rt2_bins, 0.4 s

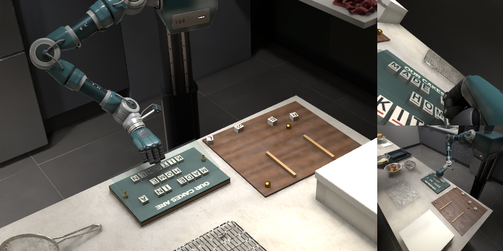R 418 -211 49, 43 10 -90, 87 23 44, 0, tips 17 35 107, 21 42 64, 6 38 68, -10 40 66, -21 39 60. Base. Camera 1938 -491 1268, -80 20 -57, 29 95 -7

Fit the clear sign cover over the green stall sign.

0 127 128 125 128 131 128 254 128 128 128 128 128 128 128 128 128 128 128 128 128 128 128 128 128 128
